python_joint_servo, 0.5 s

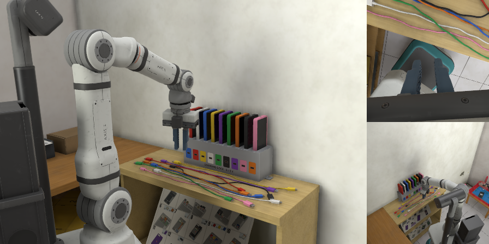R joints -26 -5 120 4 63 -19, 381 171 148, 1 8 -100, 68 -73 -5, 19. Torso joints 316. Camera -184 -921 532, 45 86 -24, 88 -47 -4
arm.servo_j([-0.449, -0.095, 2.087, 0.073, 1.104, -0.333])
arm.gripper.move(0.019)
torso.move(0.316)

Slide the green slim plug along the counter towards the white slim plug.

arm.servo_j([-0.263, -0.053, 2.136, 0.119, 1.030, -0.937])
